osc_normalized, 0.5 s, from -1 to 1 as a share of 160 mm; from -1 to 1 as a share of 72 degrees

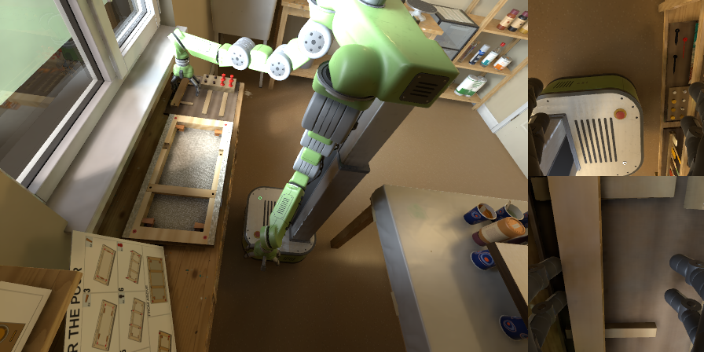R 620 -401 814, 0 0 -100, -100 -1 0, 96, tips 19 -55 147, 18 57 147, -18 56 147, -18 -57 147. L 148 348 572, 0 0 -100, 99 -11 0, 126, tips 18 74 147, 18 -74 147, -18 -74 147, -18 74 147. Base. Camera 276 654 1636, -9 -57 -82, -99 -5 14

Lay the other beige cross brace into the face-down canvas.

[0.000, 0.000, 0.000, 0.000, 0.000, 0.000, -0.06, 0.000, 0.067, 0.000, 0.000, -0.107, -0.001, 0.000, -0.115, -0.001, 0.000, 0.105, -0.001, 0.000, 0.000, 0.000, 0.000, 0.000, 0.000, -1.00, 0.000, 0.000, 0.000, 0.000, 0.000, 0.000, 0.000, 0.000, 0.000, 0.000, 0.000, 0.000, 0.000, 0.000, 0.000]
